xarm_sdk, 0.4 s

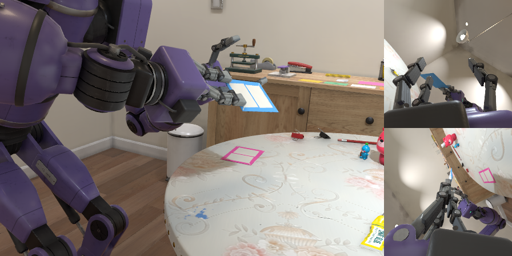R 600 -71 947, 28 95 -15, -66 7 -75, 0. L 550 112 979, 81 -36 46, -50 0 87, 96. Camera 876 -670 1061, -48 83 -27, 86 51 3
right.set_servo_cartesian([600.1, -70.8, 947.4, -101.5, 40.2, -23.9])
right.set_gripper_position(1)
left.set_servo_cartesian([550.1, 112.2, 978.7, 62.1, -10.6, 71.4])
left.set_gripper_position(641)

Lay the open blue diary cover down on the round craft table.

right.set_servo_cartesian([603.5, -83.4, 905.9, -110.6, 25.9, -30.7])
right.set_gripper_position(2)
left.set_servo_cartesian([538.3, 167.1, 986.5, 61.9, -10.5, 71.5])
left.set_gripper_position(637)
